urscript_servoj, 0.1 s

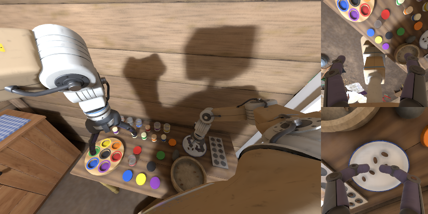R joints 38 62 -75 91 -56 -23 99, 270 -432 44, 0 0 -100, 99 17 0, 18, tips 0 -18 130, 0 17 131. L joints 120 -14 -104 78 -75 32 -87, 347 -16 390, 0 0 -100, 0 -100 0, 126, tips 0 75 146, 0 -74 147. Torso joints 670. Base. Head -32 42. Camera 86 -48 746, 63 -39 -67, -53 -85 0
servoj([0.6578, 1.0771, -1.3117, 1.5853, -0.9812, -0.3977, 1.7277]) # right
rq_move(219) # right
set_thumb([0.000, -0.018, 0.130]) # right
set_index([0.000, 0.017, 0.131]) # right
servoj([2.0897, -0.2455, -1.8097, 1.3580, -1.3135, 0.5652, -1.5250]) # left
rq_move(0) # left
set_thumb([0.000, 0.075, 0.146]) # left
set_index([0.000, -0.074, 0.147]) # left
set_torso([0.670])
set_base([0.000, 0.000, 0.0000])
set_head([-0.5570, 0.7323])

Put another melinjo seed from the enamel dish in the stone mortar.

servoj([0.6571, 1.0781, -1.3118, 1.5857, -0.9800, -0.3973, 1.7269]) # right
rq_move(218) # right
set_base([0.000, 0.000, -0.0002])
